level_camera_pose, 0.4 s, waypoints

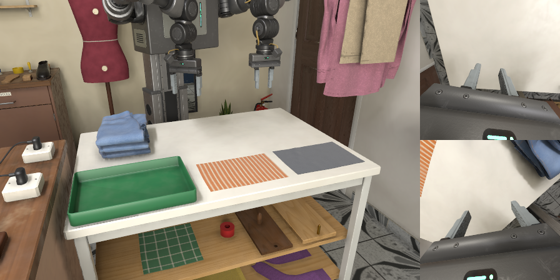R -95 307 1146, 0 100 0, -92 0 39, 90. L 201 303 1202, 0 100 0, -99 0 -15, 41. Base. Camera 1313, -1 41 91, 100 2 0
R476577537500600500408500539090 L550576551500600500401500485041 B500500500

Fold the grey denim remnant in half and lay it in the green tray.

L550576550500600500401500486041 B604504542
